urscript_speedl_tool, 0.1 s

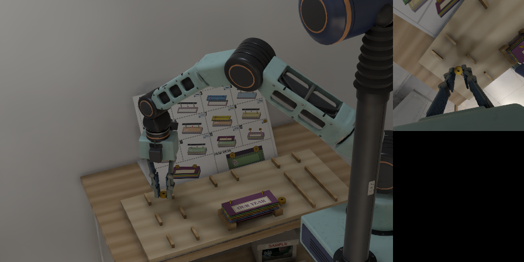R -147 1109 1470, 0 100 0, 98 0 -18, 22. Base. Camera 1214, -3 53 85, 100 5 0

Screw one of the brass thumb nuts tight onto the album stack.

speedl(in_tool([0.058, 0.234, 0.004, 0.00, 0.00, 0.00]), a=5)
rq_move(225)
set_base([0.000, 0.000, 0.00])
